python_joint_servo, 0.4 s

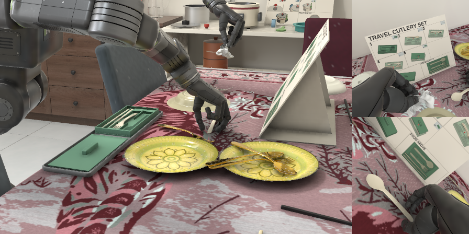R joints 94 30 -114 102 43 -61 91, 532 -99 765, -2 0 -100, 100 0 -2, 26, tips 15 27 124, 24 68 126, 6 68 126, -10 40 66, -21 39 59. L joints 101 50 -97 84 107 -45 19, 600 183 939, -13 -41 -90, -95 30 0, 0, tips 19 -41 125, 25 -52 126, 6 -43 124, -11 -43 56, -22 -42 51. Torso joints 228. Base. Camera 479 -1302 1197, -3 95 -32, 100 3 -1
right.servo_j([1.647, 0.530, -1.988, 1.779, 0.756, -1.070, 1.597])
right.gripper.move(0.026)
right.move_thumb(0.015, 0.027, 0.124)
right.move_index(0.024, 0.068, 0.126)
right.move_middle(0.006, 0.068, 0.126)
right.move_ring(-0.010, 0.040, 0.066)
right.move_little(-0.021, 0.039, 0.059)
left.servo_j([1.771, 0.864, -1.700, 1.463, 1.866, -0.781, 0.339])
left.gripper.move(0.000)
left.move_thumb(0.019, -0.041, 0.125)
left.move_index(0.025, -0.052, 0.126)
left.move_middle(0.006, -0.043, 0.124)
left.move_ring(-0.011, -0.043, 0.056)
left.move_little(-0.022, -0.042, 0.051)
torso.move(0.228)
base.move(0.000, 0.000, 0.000)

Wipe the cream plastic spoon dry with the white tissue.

right.servo_j([1.641, 0.529, -1.993, 1.786, 0.727, -1.074, 1.615])
right.gripper.move(0.025)
right.move_thumb(0.015, 0.028, 0.125)
right.move_index(0.024, 0.066, 0.125)
right.move_middle(0.006, 0.067, 0.126)
left.servo_j([1.771, 0.865, -1.701, 1.464, 1.866, -0.780, 0.340])
left.move_thumb(0.016, -0.051, 0.122)
left.move_index(0.022, -0.043, 0.123)
left.move_middle(0.006, -0.042, 0.123)
left.move_ring(-0.010, -0.043, 0.056)
left.move_little(-0.022, -0.042, 0.052)
